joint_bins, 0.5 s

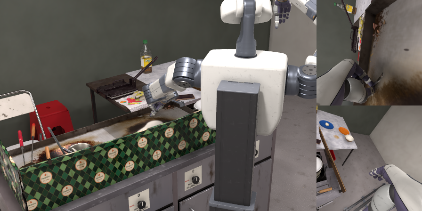R joints 109 20 -70 72 -111 97 -132, 642 -82 800, 0 0 -100, 100 0 0, 96, tips 15 -12 123, 21 106 124, 4 106 125, -13 107 122, -28 104 102. L joints 44 41 -56 48 9 -57 42, 612 581 248, -25 52 -82, -90 -43 -1, 0, tips 14 -39 124, 16 -55 126, 7 -44 70, -10 -40 61, -21 -40 55. Torso joints 834. Base. Camera -1330 -143 1236, 86 30 -41, 31 -95 -4

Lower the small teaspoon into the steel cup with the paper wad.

128 129 128 129 128 128 128 255 128 128 128 128 128 128 128 128 128 128 128 128 128 128 128 130 139 123 148 136 116 128 0 128 134 131 127 125 130 128 128 124 128 127 126 127 128 126 128 128 128 128
